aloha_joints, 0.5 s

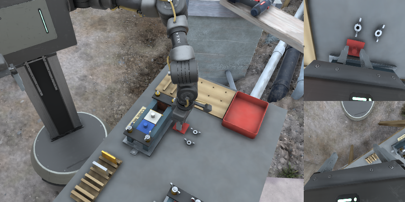R joints 142 20 -113 133 -53 33 -157, 361 -137 1138, 0 0 -100, 0 100 0, 110. L joints 96 37 -122 73 -64 13 -25, 597 397 871, 0 0 -100, 46 -89 0, 34. Torso joints 744. Base. Camera 1036 -24 1716, -54 35 -76, 53 85 1
[1.678, 0.648, -2.130, 1.270, -1.116, 0.221, -0.442, 0.31, 2.482, 0.358, -1.980, 2.324, -0.930, 0.578, -2.732, 1.00, 0.744, 0.000, 0.000, 0.000]

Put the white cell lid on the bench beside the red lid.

[1.803, 0.678, -2.094, 1.500, -1.205, 0.202, -0.279, 0.31, 2.481, 0.358, -1.980, 2.325, -0.930, 0.576, -2.732, 1.00, 0.745, 0.000, 0.000, 0.000]
